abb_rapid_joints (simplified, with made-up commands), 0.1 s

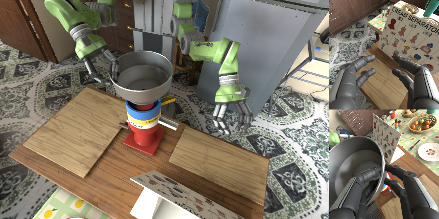R joints -13 21 81 23 68 -110 109, 642 77 395, 33 63 -70, 70 -66 -27, 0, tips 18 -6 146, 18 6 145, -18 4 146, -18 -9 146. L joints 28 3 75 43 27 -92 118, 647 496 300, 62 33 -71, 47 -88 0, 40, tips 18 28 147, 18 -28 147, -18 -28 147, -18 28 147. Torso joints 731. Base. Camera 1056 337 807, -64 -12 -76, -25 97 5
T_ROB_R: MoveAbsJ [-13.4,20.6,81.3,22.5,68.2,-109.8,109.0], v10, fine, tool0;
T_ROB_R: g_MoveTo 0.0;
T_ROB_R: Set_thumb [18.4,-5.6,146.2];
T_ROB_R: Set_index [18.4,6.0,145.3];
T_ROB_R: Set_middle [-18.4,4.1,145.9];
T_ROB_R: Set_ring [-18.4,-9.0,145.6];
T_ROB_L: MoveAbsJ [27.8,3.4,75.1,43.2,27.1,-91.7,117.7], v10, fine, tool0;
T_ROB_L: g_MoveTo 40.2;
T_ROB_L: Set_thumb [18.3,28.3,146.7];
T_ROB_L: Set_index [18.4,-28.0,146.9];
T_ROB_L: Set_middle [-18.4,-28.0,146.5];
T_ROB_L: Set_ring [-18.4,27.9,146.6];
Set_torso [730.5];
Set_base [0.0,0.0,0.0];

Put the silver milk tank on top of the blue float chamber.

T_ROB_R: MoveAbsJ [-14.0,17.8,81.7,24.3,66.4,-108.5,107.6], v150, fine, tool0;
T_ROB_R: Set_thumb [18.5,18.9,131.4];
T_ROB_R: Set_index [18.4,-23.0,126.3];
T_ROB_R: Set_middle [-18.4,-29.6,123.3];
T_ROB_R: Set_ring [-18.4,20.9,127.4];
T_ROB_L: g_MoveTo 40.0;
T_ROB_L: Set_thumb [18.3,28.2,146.7];
T_ROB_L: Set_index [18.4,-27.8,146.9];
T_ROB_L: Set_middle [-18.4,-28.1,146.5];
T_ROB_L: Set_ring [-18.4,28.1,147.3];
Set_base [0.0,-0.1,0.0];
